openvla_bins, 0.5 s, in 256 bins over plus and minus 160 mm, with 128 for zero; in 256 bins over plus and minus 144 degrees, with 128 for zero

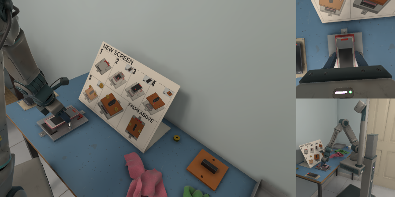R -350 69 817, 10 54 83, 76 50 -42, 58. Camera 673, 15 -75 -64

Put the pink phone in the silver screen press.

126 138 137 128 128 128 112
